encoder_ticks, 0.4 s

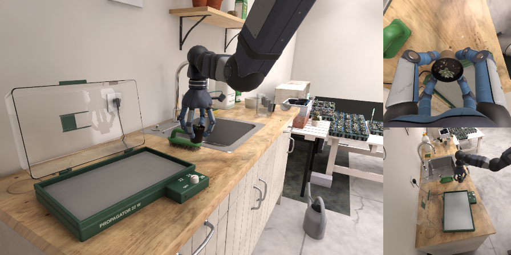R joints 13 30 73 -1 -103 -134, 457 -107 130, 0 0 -100, -52 85 0, 47, tips 0 -32 147, 33 0 146, 0 31 147, -31 0 146. Torso joints 610. Base. Camera -203 376 388, 78 -55 -29, -57 -82 3
2198,2394,2878,2042,872,523,47,0,-32,147,33,0,146,0,31,147,-31,0,146,610,0,0,2048

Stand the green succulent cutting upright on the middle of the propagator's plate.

2058,2392,2881,2060,872,506,32,0,-26,145,26,0,144,0,23,144,-23,1,144,610,0,0,2048
